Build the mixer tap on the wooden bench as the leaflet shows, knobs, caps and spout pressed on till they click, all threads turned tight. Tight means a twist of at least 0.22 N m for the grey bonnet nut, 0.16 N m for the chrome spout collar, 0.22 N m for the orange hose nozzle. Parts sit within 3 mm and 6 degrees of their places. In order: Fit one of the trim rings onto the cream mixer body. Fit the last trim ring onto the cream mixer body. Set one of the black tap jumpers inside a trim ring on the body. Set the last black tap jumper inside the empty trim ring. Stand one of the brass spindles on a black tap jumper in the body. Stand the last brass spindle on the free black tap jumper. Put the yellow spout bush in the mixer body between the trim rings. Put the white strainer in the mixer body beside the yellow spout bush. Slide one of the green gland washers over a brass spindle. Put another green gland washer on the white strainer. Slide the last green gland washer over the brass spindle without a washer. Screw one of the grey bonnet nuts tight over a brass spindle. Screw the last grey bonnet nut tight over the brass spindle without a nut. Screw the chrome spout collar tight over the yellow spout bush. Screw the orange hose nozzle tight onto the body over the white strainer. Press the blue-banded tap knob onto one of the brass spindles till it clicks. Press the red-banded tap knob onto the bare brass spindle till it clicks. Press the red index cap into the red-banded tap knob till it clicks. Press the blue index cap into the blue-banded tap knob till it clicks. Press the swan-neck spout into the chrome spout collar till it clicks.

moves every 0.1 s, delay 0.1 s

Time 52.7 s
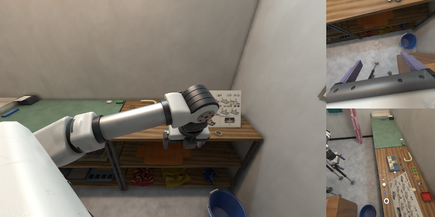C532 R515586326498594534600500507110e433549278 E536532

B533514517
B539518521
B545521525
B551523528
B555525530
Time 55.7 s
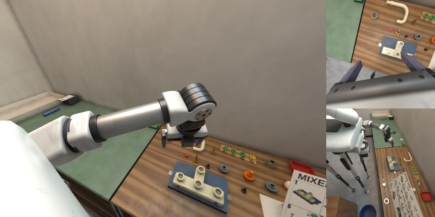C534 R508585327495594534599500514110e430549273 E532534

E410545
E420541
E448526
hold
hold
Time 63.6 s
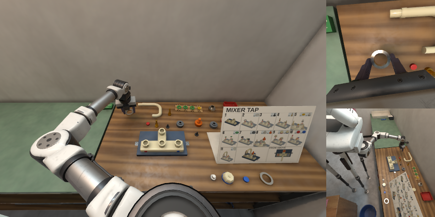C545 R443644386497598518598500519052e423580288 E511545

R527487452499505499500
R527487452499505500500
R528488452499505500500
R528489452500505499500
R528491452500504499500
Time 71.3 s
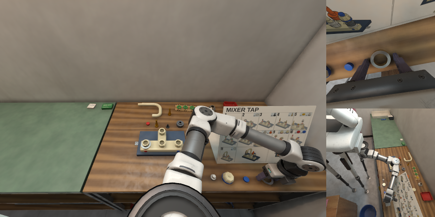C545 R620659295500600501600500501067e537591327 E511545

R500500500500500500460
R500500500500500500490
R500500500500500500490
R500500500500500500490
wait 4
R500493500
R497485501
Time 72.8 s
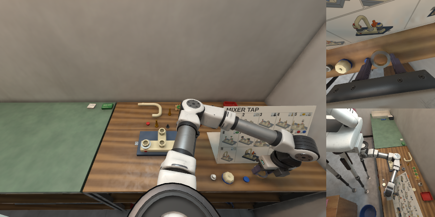C545 R604646300501600501600499501053e521586333 E511545

R453481517
R453483517
R453485518499500501500
R452487518
R452488518e447498494
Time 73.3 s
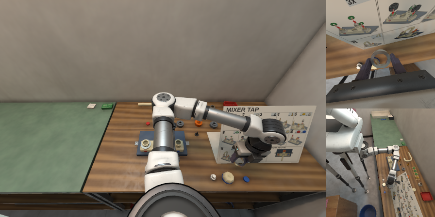C545 R579637310501600501600499501053e493580335 E511545

R451490518
R451492518
R451494518
R451495518
R451497518
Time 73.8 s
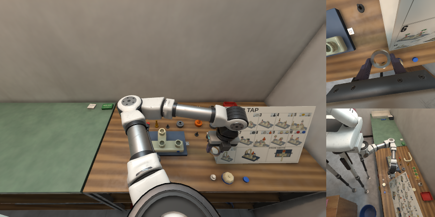C545 R553634319501600501600499501053e463580327 E511545

R451499518e449504471
R451501518
R451502518
R452503518
R456504516
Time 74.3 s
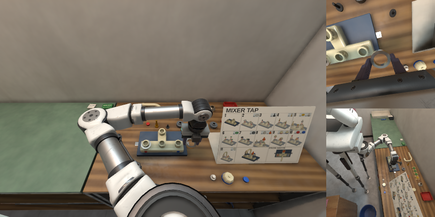C545 R526634328501600501600499501053e438581309 E511545

R469506512
R482508507
R493506503
hold
hold
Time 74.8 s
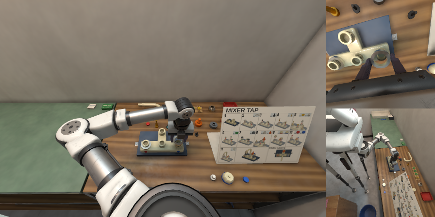C545 R517637332500600501600500501053e432582302 E511545

R500500500
hold
R501503500
R502507500e501508501
R502510500
R501512500
R500513500
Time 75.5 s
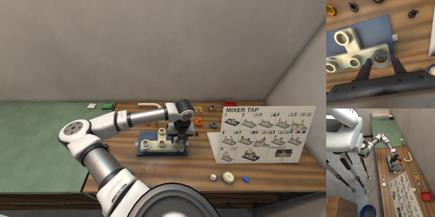C545 R518640332500600501600500502053e432584302 E511545

R500513500
R500512499
R500511500
R500508500
R500504500
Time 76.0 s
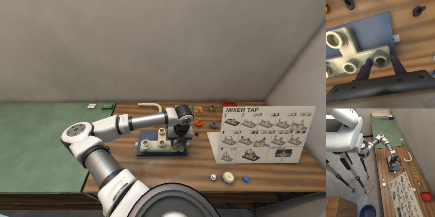C545 R518646332500600501600500501053e432587302 E511545

hold
hold
R500500500499500500510
hold
R500501500500500500500
hold
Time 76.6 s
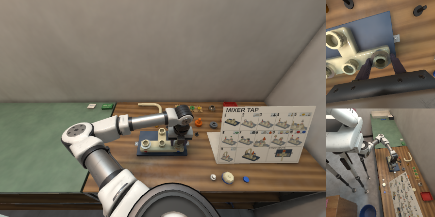C545 R518646332500600501600500501061e432587302 E511545

R500500500
hold
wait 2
R500492500
R501483501500499500461
R507477505499497500500
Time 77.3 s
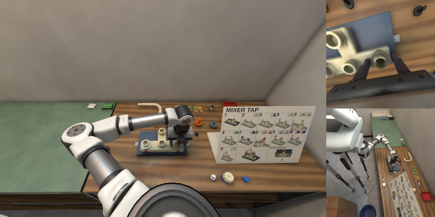C545 R518644332500600501600500502063e432585302 E511545

R515478511497493500500
R524486519496488500500
R531496524495484499500
R532502524494482499500
R531504523494482498500
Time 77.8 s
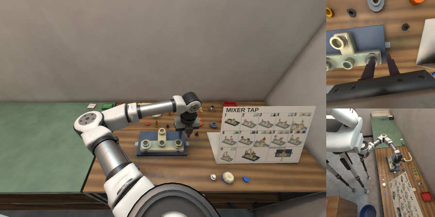C545 R529637340502600494598500521024e445583315 E511545

R530505522495484498500e526509519
R529508522497486498500e527512517
R531515523497487498500e528513516
R531522524497488498500
R522523517498492499500
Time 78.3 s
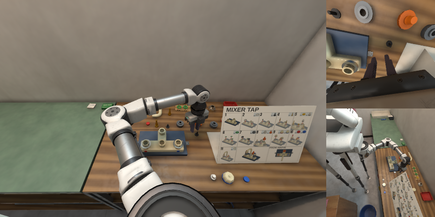C545 R545642352508599486588500547024e460588325 E511545

R510519507
R502511502501499499500
hold
hold
hold
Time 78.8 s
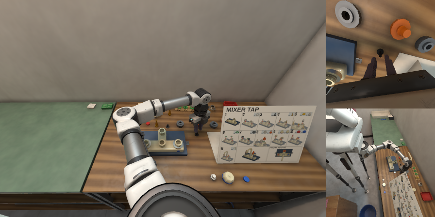C545 R549649356509599486585499552024e463591325 E511545

R500505499
R500511499
R500514499
R500513500
R500508500
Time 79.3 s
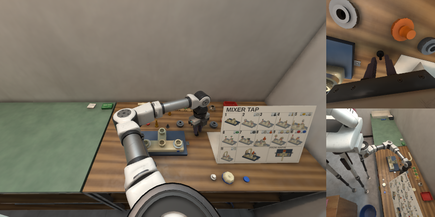C545 R549654355510599486585499552024e463593325 E511545

hold
hold
R500500500500500500476
hold
hold
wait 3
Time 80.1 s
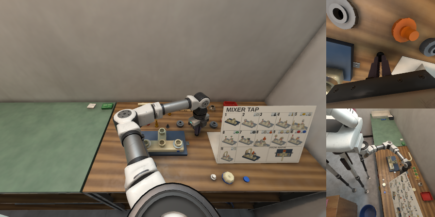C545 R549654355509599486585499552007e463594325 E511545

hold
hold
R500491500
R498482498500501500500
R486473490500507500500
R473470480499513500500
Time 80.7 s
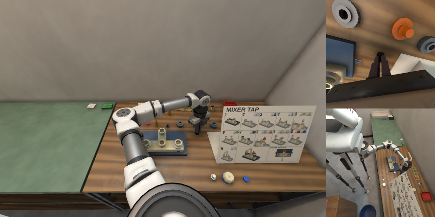C545 R547648354509599486587499548006e460590324 E511545

R467471475499517500500
R465475474499519501500
R467478476500519501500
R469480477499518500500e475492482
R467482475499515500500e473496478
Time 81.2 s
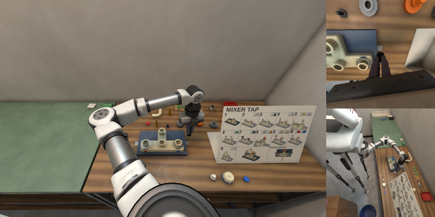C545 R530634341504599484598499518006e445583315 E511545

R464485474499512501500
R471495480500509501500
R483504487500507500500
R492506494499504500500
hold
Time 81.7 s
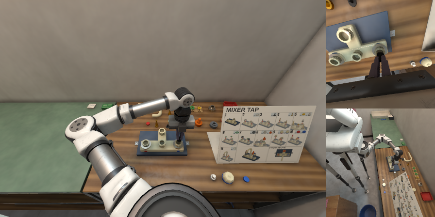C545 R517632332501599484600499502006e435583306 E511545

hold
hold
R501504499
R501509499
R500513499
R500514500
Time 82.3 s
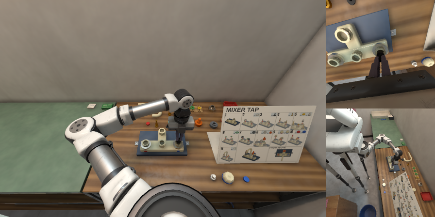C545 R518635331501599483600500502006e435585306 E511545

R500513500
R500511500
hold
hold
hold
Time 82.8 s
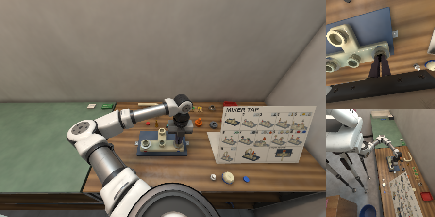C545 R518640331501599483600499502006e435587305 E511545

R500500501500500500511
hold
hold
hold
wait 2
R500493500
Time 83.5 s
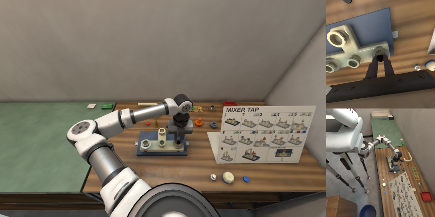C545 R518640332501599483600499502017e435587305 E511545

R499486502501500500506
R495484515502500500500
R491488529503500500500
R487499541504500500500
R485511547505500500500
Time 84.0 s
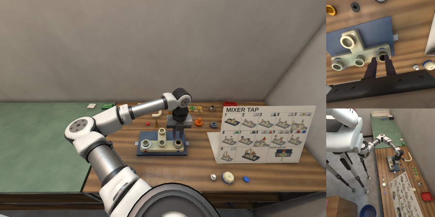C545 R515634340501599487600499502023e435583306 E511545

R485517548507500500500
R485519548508500500500e505508504
R486520546507501500500e505510504
R487521542507500500500e506509505
R492520527e504507503
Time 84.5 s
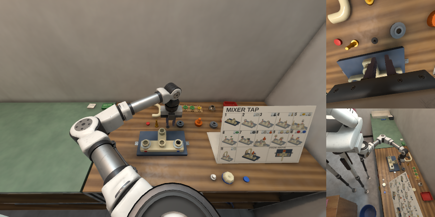C545 R507643365501600497600499502023e438587308 E511545

R496517512e503509501
R500510503e501505500
Re500501500
hold
hold
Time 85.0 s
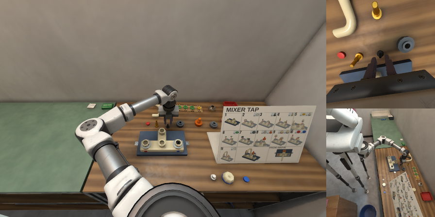C545 R505649370501600500600499502023e439589309 E511545

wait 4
R500500499
hold
hold
hold
R500506500
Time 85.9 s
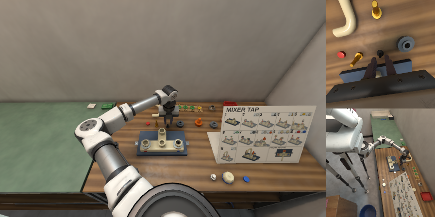C545 R505649369501600500600499502023e439589309 E511545

R499511500
R499514500500501500500
R500513501
R500508501
hold
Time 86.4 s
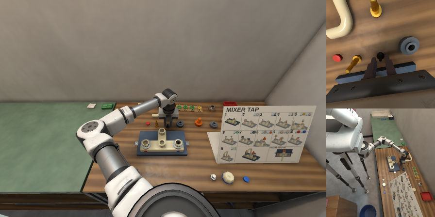C545 R505655370501600500600499501023e439591308 E511545

hold
R500500500500500500476
hold
hold
hold
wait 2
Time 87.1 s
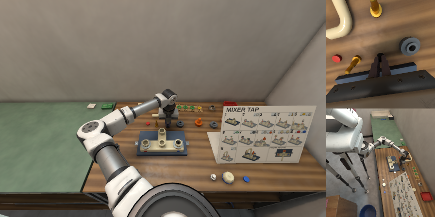C545 R505655370501600500600499501006e439591308 E511545

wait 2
R500492500
R500482499
R497467496
R493457492e491481494
R485458481e484482485
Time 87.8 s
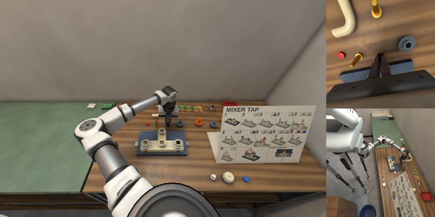C545 R504645368501600501600499501006e437585307 E511545

R477466471e476486474
R471478463e472492465
R468489458e471499458
R466495457
R466497456
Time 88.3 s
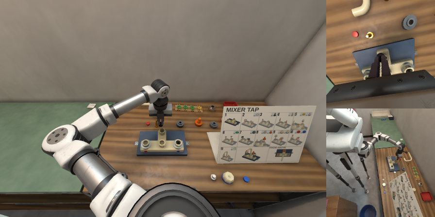C545 R491632351501600501600499501006e422582288 E511545

R467499457
R469500460
R477504471
R487507483
R495506493
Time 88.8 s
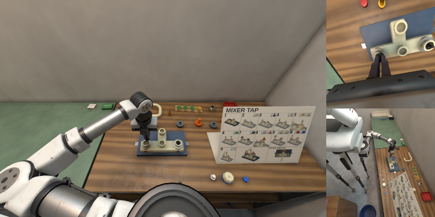C544 R476633332501600501600499501006e414583266 E511545

hold
hold
hold
R499505501
R499509501
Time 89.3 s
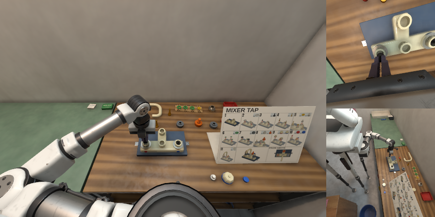C545 R475634331501600501600499501006e414584265 E511545

R499512501e501510500
R500512500
R500512500
R500510500
R500506500
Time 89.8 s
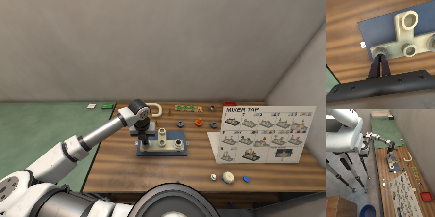C545 R475640331501600501600499501006e414587264 E511545

hold
hold
R500500500500500500511
hold
hold
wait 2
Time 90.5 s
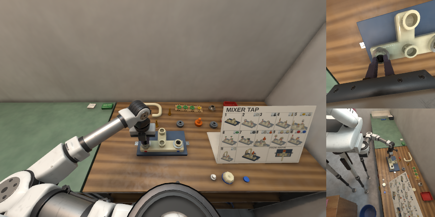C545 R475640331501600501600499501017e414587264 E511545

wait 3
R500493500
R501485502500500500511
R505482515
R509484530
R512492542
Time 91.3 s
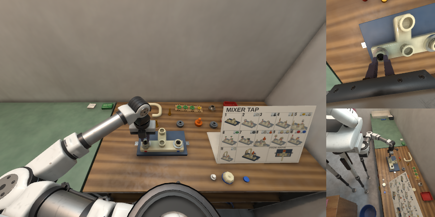C544 R476634335501600501600499501023e416583271 E511545

R514501549
R516506551
R516508551e524504545
R515508549e524504540
R513509545e523505534
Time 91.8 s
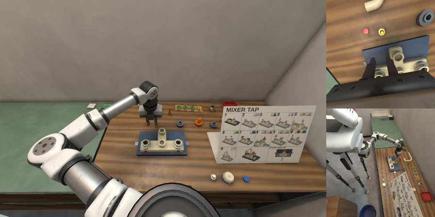C545 R483635361501600500600499501028e427583295 E511545

R508512530e517505523
R504515514
R501510504
hold
hold
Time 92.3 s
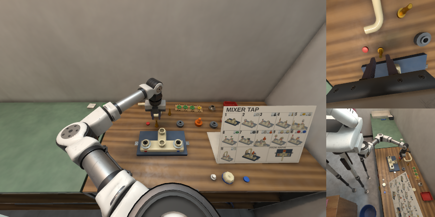C545 R487641371501600500600499501028e431585301 E511545

R500509500
R500518499
R500526499
R500529500
R500525500
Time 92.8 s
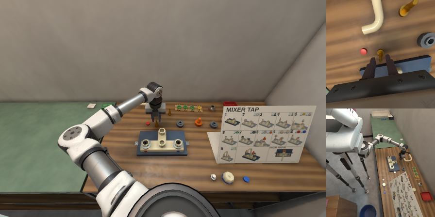C545 R487649371501600500600499501028e431590300 E511545

R500517499
R500508500
hold
R500500500
R500500500500500500471
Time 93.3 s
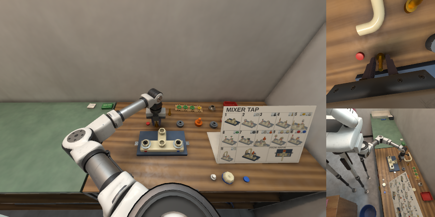C545 R487655371501600501600499502028e432592300 E511545

hold
hold
hold
hold
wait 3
R500492499
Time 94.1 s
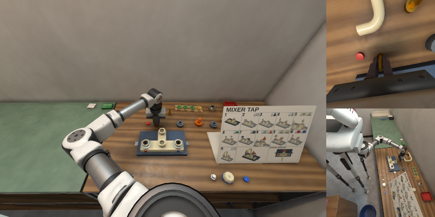C545 R487655371501600501600499502013e432592300 E511545

R499482497
R495473485
R491468472e484488480
R488467461e478489469
R486469456e478489465
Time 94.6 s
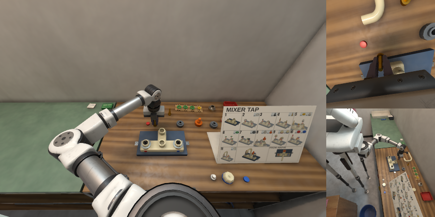C545 R484642361501600501600499501013e425586292 E511545

R486471454
R486473453
R485477453
R486483455
R490494466
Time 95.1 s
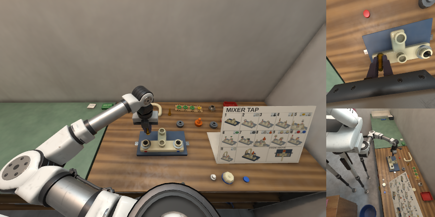C545 R476629336500600501600500501013e415581271 E511545

R494503479
R497505491
hold
hold
hold
R500504500
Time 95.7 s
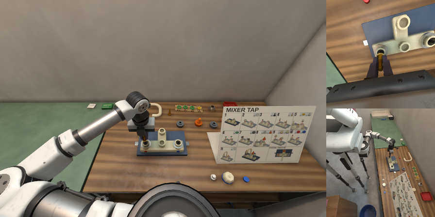C545 R475630331501600501600499501013e414581265 E511545

R501509500
R501512500
R500512500e501509500
R500512500e501509500
R500513500e501507500
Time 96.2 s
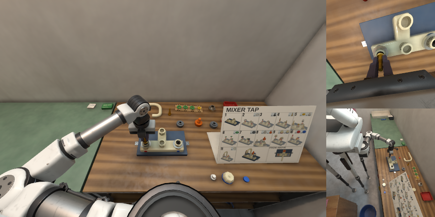C545 R475635331501600501600499501013e414584265 E511545

R500512500e500507498
R500510500
R500505500
hold
hold
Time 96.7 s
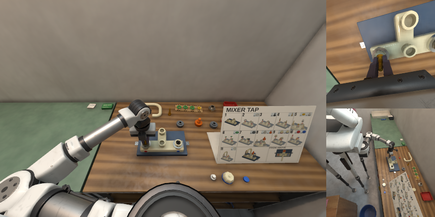C545 R475640331501600501600499501013e414587264 E511545

R500501500500500500510
hold
hold
hold
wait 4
R500491500
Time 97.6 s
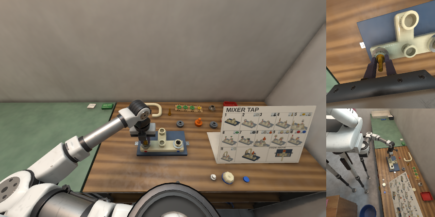C545 R475640331501600501600499501023e414587264 E511545

R500481501500500500505
R502467505
R506460512
R514471527
R522488542
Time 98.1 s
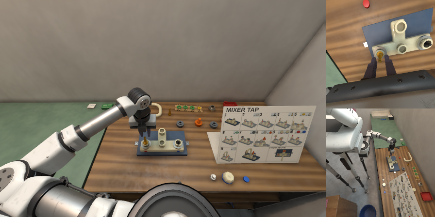C544 R478625337501600501600499501028e416578273 E511545

R525501550
R525507550
R525510549e527504547
R526512550e529505545
R526513550
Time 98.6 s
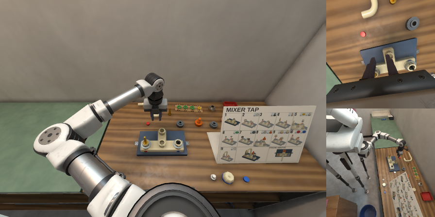C545 R491627363501600500600499501028e429577299 E511545

R525513550
R525513549
R525514549
R524514549
R522515545501499501500
